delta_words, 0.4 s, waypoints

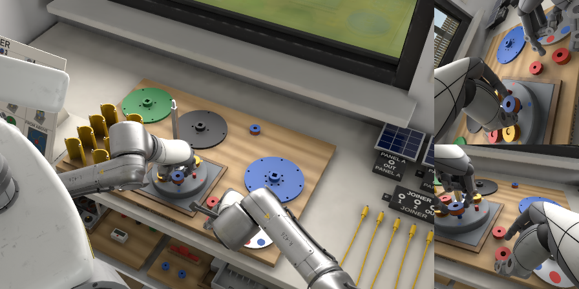R -13 1028 762, -42 87 26, 49 -2 87, 26, tips 14 21 134, 16 80 136, 7 47 80, -11 43 72. L -101 996 863, -7 97 25, -94 3 -35, 16, tips 15 -28 134, 17 -70 135, 7 -49 67, -11 -47 60. Camera 1086, 0 72 70, 100 0 0

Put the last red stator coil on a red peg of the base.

R down 14 away 2 tipaway 0 close 9t501506500i500494500m500500500r500500500 L right 1 down 2 away 1 cw 1 close 15t499489497i502510498m500500500r500500500
